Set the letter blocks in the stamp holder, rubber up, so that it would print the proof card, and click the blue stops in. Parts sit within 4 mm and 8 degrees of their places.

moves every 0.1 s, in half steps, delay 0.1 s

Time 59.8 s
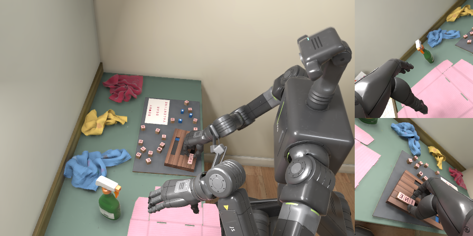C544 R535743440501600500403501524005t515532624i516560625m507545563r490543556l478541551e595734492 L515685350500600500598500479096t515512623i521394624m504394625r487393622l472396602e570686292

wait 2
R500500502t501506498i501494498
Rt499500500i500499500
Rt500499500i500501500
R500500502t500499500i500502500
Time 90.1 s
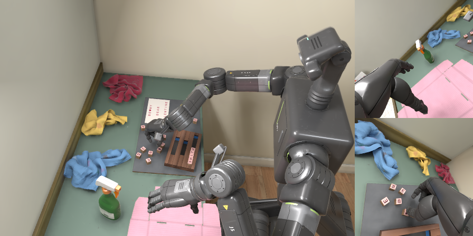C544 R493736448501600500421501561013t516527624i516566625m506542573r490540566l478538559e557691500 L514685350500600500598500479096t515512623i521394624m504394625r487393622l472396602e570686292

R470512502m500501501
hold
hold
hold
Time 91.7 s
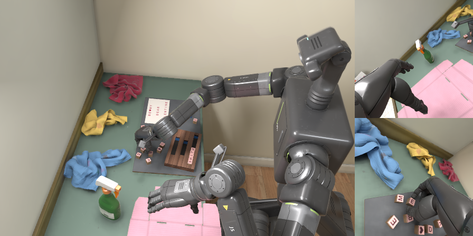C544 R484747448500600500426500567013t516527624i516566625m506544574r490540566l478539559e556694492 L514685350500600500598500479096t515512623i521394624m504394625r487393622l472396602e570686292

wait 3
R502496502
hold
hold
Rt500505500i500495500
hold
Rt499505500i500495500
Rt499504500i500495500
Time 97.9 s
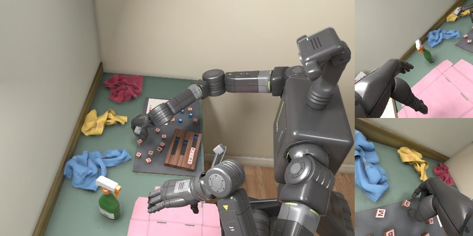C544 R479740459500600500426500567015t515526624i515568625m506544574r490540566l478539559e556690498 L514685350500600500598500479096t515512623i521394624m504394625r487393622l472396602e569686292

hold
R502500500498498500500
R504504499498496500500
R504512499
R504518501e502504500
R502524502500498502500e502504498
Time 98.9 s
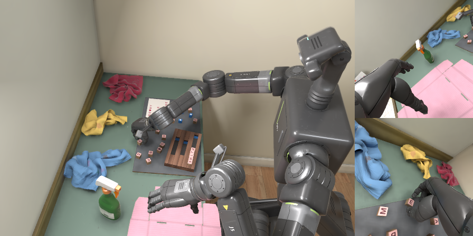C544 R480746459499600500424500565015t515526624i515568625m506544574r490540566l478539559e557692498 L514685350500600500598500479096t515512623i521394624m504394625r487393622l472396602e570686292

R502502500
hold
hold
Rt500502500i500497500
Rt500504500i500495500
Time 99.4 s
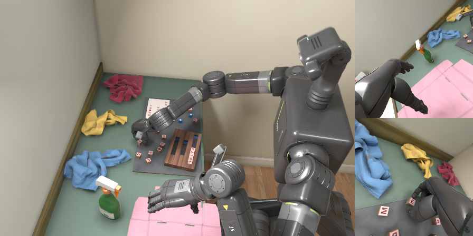C544 R480747459499600500424500565015t515526624i515568625m506544574r490540566l478539559e557693498 L514685350500600500598500479096t515512623i521394624m504394625r487393622l472396602e570686292

Ri500495500
Rt500503500i500495500
Rt500503500i500495500
Rt500503500i501495500
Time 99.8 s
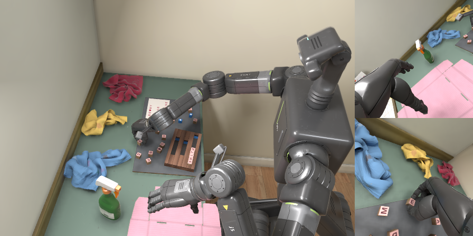C544 R480747459499600500424500565008t515530624i515561626m506544574r490540566l478539559e557693498 L514685350500600500598500479096t515512623i521394624m504394625r487393622l472396602e570686292

Rt500499500i500498500
Rt500504499i501495498r500500499
Rt501509497i502491496m500500497r500500497l501500498
Rt501513497i502488496
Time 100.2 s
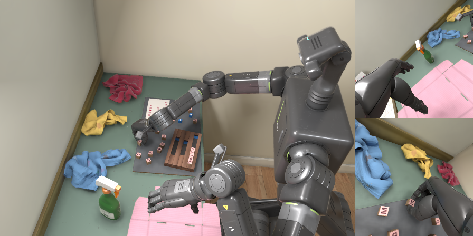C544 R480747459499600500424500565006t515530624i516559625m506544573r490541565l478539559e557693498 L514685350500600500598500479096t515512623i521394624m504394625r487393622l472396602e570686292

R502494502t501513497i501489497m500500497r500500497l501501497
R502482502t501512497m500500497r500500497
R502466502m500500497l501500498
R504448501500496500500i502488496m500500497r500500497l500500498
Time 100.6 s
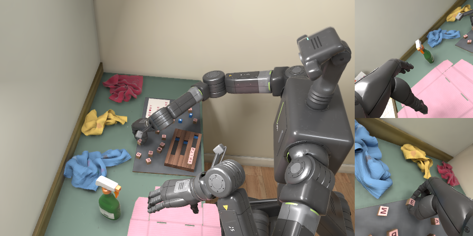C544 R480744459499600500424500565005t515532624i516559626m506544569r490541561l479540556e557692498 L514685350500600500598500479096t515512623i521394624m504394625r487393622l472396602e570686292

R508440501500488500500
R520450499500468500500m500500497r500501497l500500498
R532472500500446500500e522486564
R544490498500426500500i502489496m500500497r500501498l500501498e537490582
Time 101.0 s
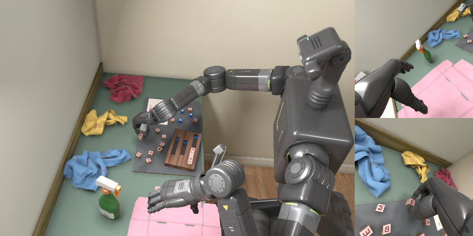C544 R483736458499600500414500550005t515532624i516559626m506544566r490541558l479540553e558688505 L514685349500600500598500479096t515512623i521394624m504394625r487393622l472396602e570686292

R550496500500414500500
R554498497500408498500m500501498r500501498l500501498
R554498497500406498500
R554500495498406500500e547484565
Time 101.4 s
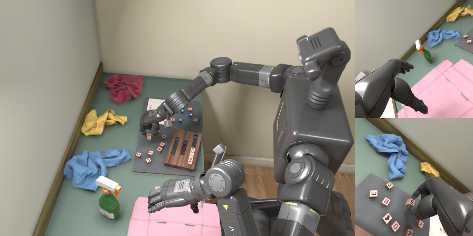C544 R492735458500600500400500496006t515532624i516559625m506545564r490542556l478541551e567687520 L515685350500600500598500479096t515512623i521394624m504394625r487393622l472396602e569686292

R554500495498406500500
R554498497498408500500
R554498497498408500500
R552496497498408500500
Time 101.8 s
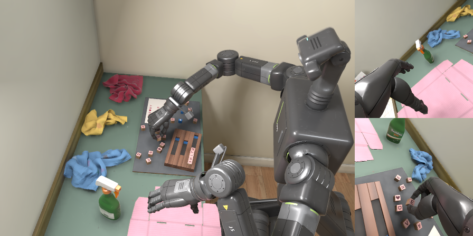C544 R502736457500600500420500440006t515532624i516559625m506545563r490542556l478541551e574683529 L514685350500600500598500479096t515512623i521394624m504394625r487393622l472396602e569686292

R552498497498406500500
R552498495500406500500
R554500495500406498500
R554498495500406498500
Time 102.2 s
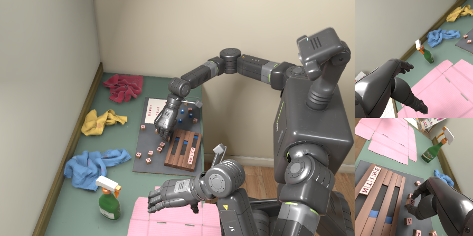C544 R511736456500600500467500406006t515532624i516559625m506545563r490542556l478541551e575684530 L514685350500600500598500479096t515512623i521394624m504394625r487393622l472396602e569686292

R554498497500406498500
R554498497498406500500e474502473
R554498495500406500500
R552498495500408500500
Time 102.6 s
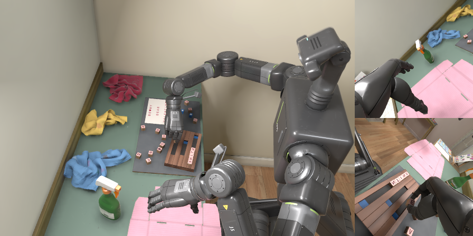C544 R521735455500600500526500403006t515532624i516559625m506545563r490542556l478541551e571685526 L514685350500600500598500479096t515512623i521394624m504394625r487393622l472396602e570686292

R554500495500406500500t502511496m500500499r500501500
R552500497500408500500
R552498497500408500500e467492462
R550500498502410500500e469488464
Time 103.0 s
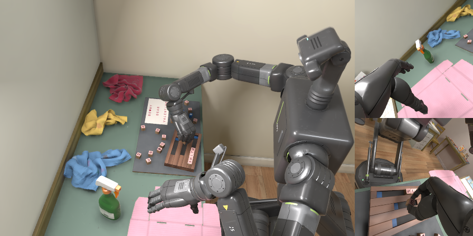C544 R531736454500600499576500435006t516531624i516559625m506545563r490543556l478541551e565685519 L514685350500600500598500479096t515512623i521394624m504394625r487393622l472396602e570686292

R548502498502416500500e473490465
R540506499500434500500
R528508500500454500500
R514506500500476500500
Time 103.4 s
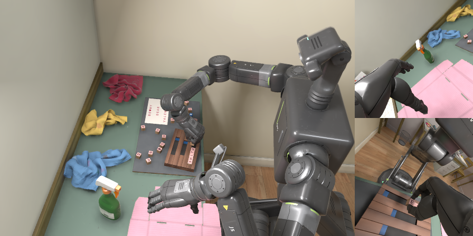C544 R538737454500600500597500475006t516531624i516559625m506545563r490543556l478541551e562684514 L514685349500600500598500479096t515512623i521394624m504394625r487393622l472396602e570686292

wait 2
R502498502
hold
R502502502500502498500
R502506502
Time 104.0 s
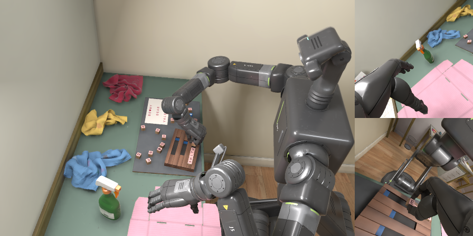C544 R538737453500600500598500479006t516531624i516559625m506545563r490543556l478541551e561684513 L514685350500600500598500479096t515512623i521394624m504394625r487393622l472396602e570686292

R502510500498502496500
R502510500498502496500
R502510502498502496500
R502510502
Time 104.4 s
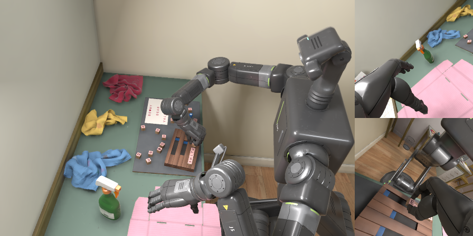C544 R539739453502600499598498478006t516531624i516559625m506545563r490543556l478541551e562685513 L514685350500600500598500479096t515512623i521394624m504394625r487393622l472396602e570686292

R502510502
R502510500
R500508500
R500510498
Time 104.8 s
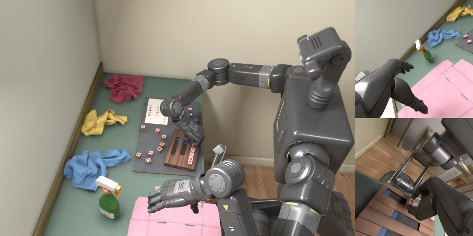C544 R539741453503600498597497478006t516531624i516559625m506545563r490543556l478541551e562687513 L514685350500600500598500479096t515512623i521394624m504394625r487393622l472396602e570686292

hold
R502504500
hold
hold
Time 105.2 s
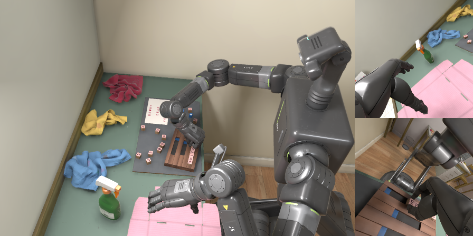C544 R538743453503600499597497478006t516531624i516559625m506545563r490543556l478541551e562688512 L514685350500600500598500479096t515512623i521394624m504394625r487393622l472396602e570686292

hold
Rt501509498i501492497
Rt500503499i500497499
Rt500499500i500501500
Rt500499500i500501500
Rt500498500i500502500
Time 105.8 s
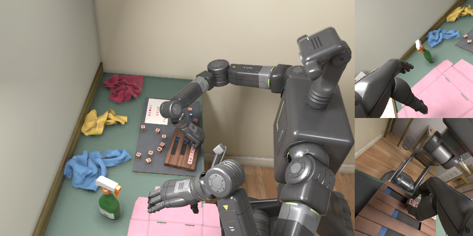C544 R538743453503600498597497478008t515530624i516561625m506545563r490543556l478541551e562688512 L514685350500600500598500479096t515512623i521394624m504394625r487393622l472396602e570686292

R502500500t500498500i500502500
Rt500495500i500506500m500500502r500499501l500499501
Rt500496500r500498504l501498503
R502498502t500498501m500499507l501498505
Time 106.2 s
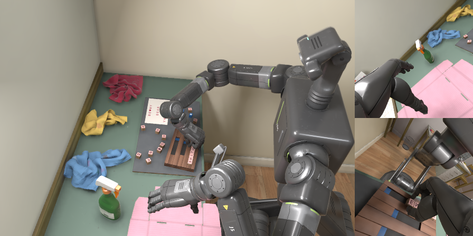C544 R538743453503600499597497478015t515526624i516566625m506545564r490542558l478540552e562688512 L514685350500600500598500479096t515512623i521394624m504394625r487393622l472396602e570686292

Rt499499501i499502500m500500506r500499507
hold
Rt500499500m500500502r500500504l500500502
Rt500498500m500500502
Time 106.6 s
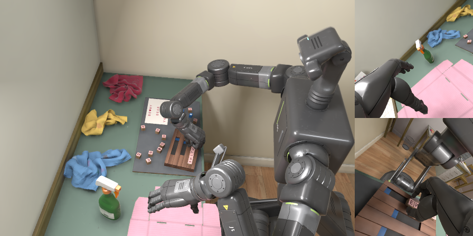C544 R538743453503600499597497478016t515526624i515568625m507544570r490541565l479539557e562688512 L515685350500600500598500479096t515512623i521394624m504394625r487393622l472396602e570686292

Rm500500502r500500502l500500502
R502496502m500500502
R502486502l500500502
R502472502m500500502
R501464510500502500500t500501500
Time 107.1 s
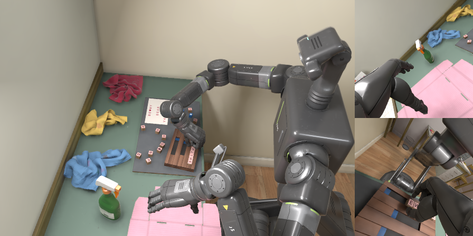C544 R539741453503600498597497478017t515524624i515568625m507544573r490541566l478539559e562687512 L514685350500600500598500479096t515512623i521394624m504394625r487393622l472396602e570686292

R499462526500504500500m500500501
R498474559500510500500m500499501e520478542
R495486589500516500500
R493498616500522502500
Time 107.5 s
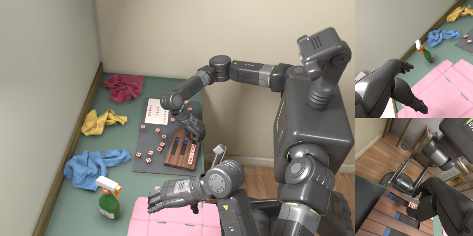C544 R538736462503600498596497472016t515525624i515568625m507543574r490541566l478539560e565683519 L514685349500600500598500479096t515512623i521394624m504394625r487393622l472396602e570686292

R492498626500524502500
R493498630502524502500
R492498628502524500500e554482556
R491500630502526502500e549480548
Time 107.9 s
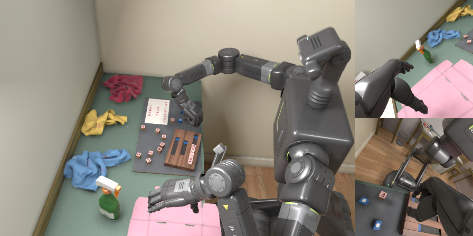C544 R536736485502600499591498458016t515525624i515568625m507543574r490541566l478539560e576681531 L515685350500600500598500479096t515512623i521394624m504394625r487393622l472396602e570686292

R491498630502526502500e546480542
R493498630502524502500e541486535
R492500628502524502500e532488526
R492506624502524502500
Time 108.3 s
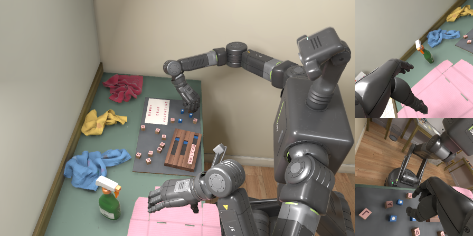C544 R534736510501600499582499443016t515525624i515568625m507543574r490541566l478539560e584678538 L515685350500600500598500479096t515512623i521394624m504394625r487393622l472396602e570686292

R493512616502522502500
R495520589502516500500
R498520563502510500500
R498514531
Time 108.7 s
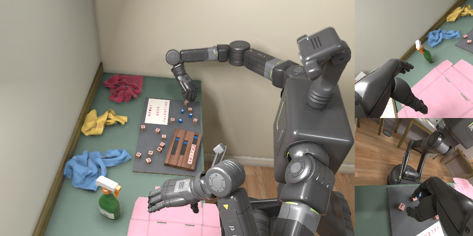C544 R533739527501600499576499434016t515525624i515568625m507543574r490541566l478539560e586678540 L515685350500600500598500479096t515512623i521394624m504394625r487393622l472396602e570686292

R500504512500502502500
hold
hold
hold
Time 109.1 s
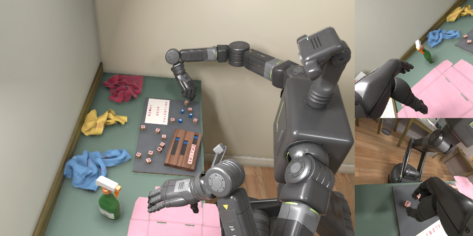C544 R532740529500600500575500433016t515525624i515568625m507543574r490541566l478539560e585679539 L515685350500600500598500479096t515512623i521394624m504394625r487393622l472396602e570686292

hold
hold
R502500498
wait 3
R500508500
R500518500502500500500
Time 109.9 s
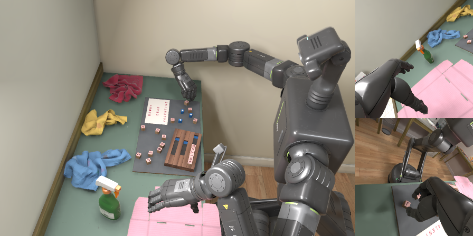C544 R532740529500600500575500433016t515525624i515568625m507543574r490541566l478539560e585679539 L515685350500600500598500479096t515512623i521394624m504394625r487393622l472396602e570686292

R500526500
R502526500
R502520500
R502514500
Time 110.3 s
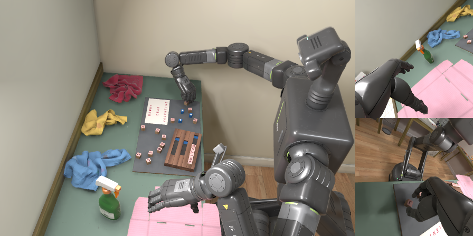C544 R532745529500600501575500433016t515525624i515568625m507543574r490541566l478539560e585681538 L514685350500600500598500479096t515512623i521394624m504394625r487393622l472396602e570686292

hold
hold
hold
Rt500503500i500497500
Rt500505500i500495500
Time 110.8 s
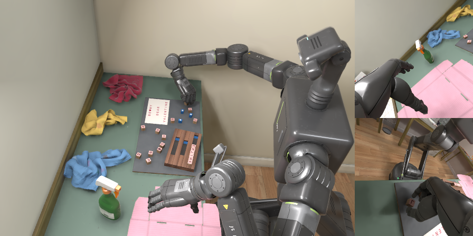C544 R532747529500600500575500433015t515526624i515568625m507543574r490541566l478539560e584682538 L515685350500600500598500479096t515512623i521394624m504394625r487393622l472396602e570686292

Ri500495500
Rt500504500i501495500
Rt500504500i501495500
Rt500504500i501495500
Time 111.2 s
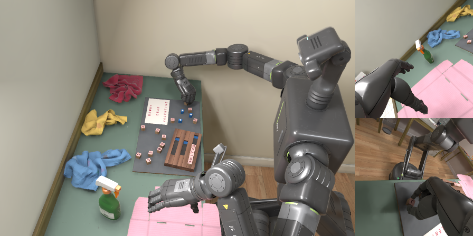C544 R532747529500600500575500433007t515531624i516562626m507543574r490541566l478539560e585682538 L515685350500600500598500479096t515512623i521394624m504394625r487393622l472396602e570686292

Rt500501499i500498499
Rt501506498i501493498m500500499r500500499l501500499
Rt501511496i502489496m500500497r500500497l501500497
Rt501513496i502488496
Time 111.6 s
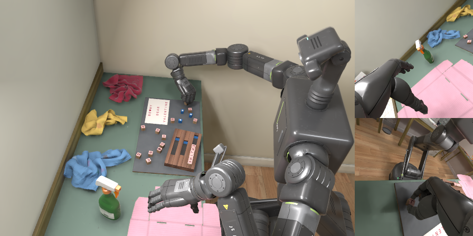C544 R532747529500600500575500433005t515532624i516560625m507543573r490541565l479539558e585682538 L515685350500600500598500479096t515512623i521394624m504394625r487393622l472396602e570686292

R502496500i502488496m500500497r500500497l501500497
R502484500i501488496m500500497r499500497l501500498
R502468500m500500497l500500498
R501448494m500500497r500500497l500500498e503474510
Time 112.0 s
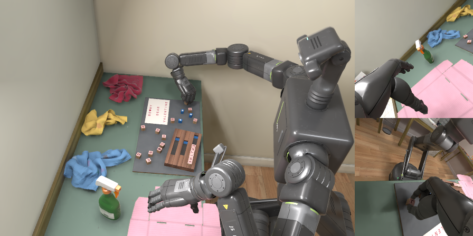C544 R532744529500600501575500433005t515532624i516560625m507544569r490540561l479539555e585681539 L514685350500600500598500479096t515512623i521394624m504394625r487393622l472396602e570686292

R502440484500498500500
R505450457500492500500m500500497r500501497l500501498
R509472426498484500500
R511490398498478500500m500500497r500501498l500501498
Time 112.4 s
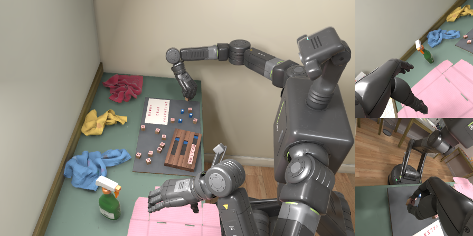C544 R533736522500600500578500437005t515532624i516560625m507544566r490541558l479540553e586677540 L515685350500600500598500479096t515512623i521394624m504394625r487393622l472396602e570686292

R513498383500476500500
R514498377500474500500m500501498r500501498l500501499e471508480
R514498377500474498500e464506472
R512498377498474498500e455506465
